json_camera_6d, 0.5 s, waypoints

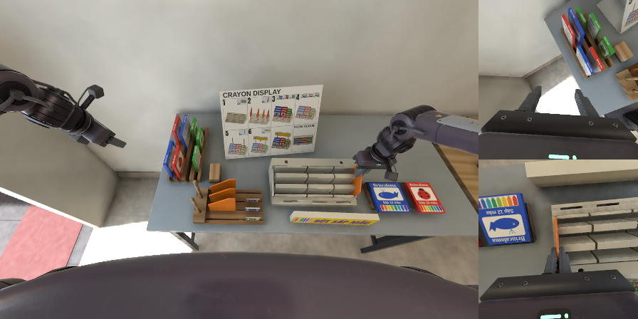R 454 53 739, 0 53 85, -100 -1 1, 3. L -397 -69 609, -1 18 98, 82 56 -10, 66. Base. Head 0 57. Camera 768, 0 -54 -84
{"right": {"position": [0.454, 0.053, 0.739], "rotation": [-0.011, 0.847, -0.531, -1.000, -0.008, 0.008], "gripper": 0.003}, "left": {"position": [-0.397, -0.069, 0.609], "rotation": [0.573, -0.806, 0.149, 0.820, 0.564, -0.097], "gripper": 0.066}, "base": [0.000, 0.000, 0.000], "head": [0.001, 0.999]}

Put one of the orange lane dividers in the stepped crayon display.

{"right": {"position": [0.455, 0.054, 0.740], "rotation": [-0.011, 0.848, -0.530, -1.000, -0.008, 0.007], "gripper": 0.018}, "left": {"position": [-0.397, -0.069, 0.609], "rotation": [0.572, -0.807, 0.148, 0.820, 0.564, -0.099], "gripper": 0.066}, "base": [0.000, 0.000, 0.000], "head": [0.001, 0.999]}
